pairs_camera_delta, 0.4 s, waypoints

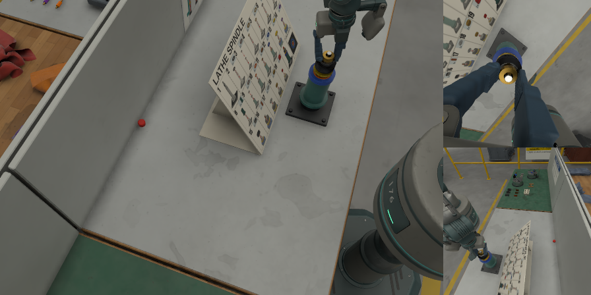R 317 -261 1110, 13 46 88, 99 -4 -13, 32. Base. Camera 1116, 1 -46 -89

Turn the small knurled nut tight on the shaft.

position x=-4 y=+10 z=-5 rotation rx=+0.2 ry=+20.2 rz=+38.5 grip=-8 | base forward=+0 left=+0 turn_left=+0.0
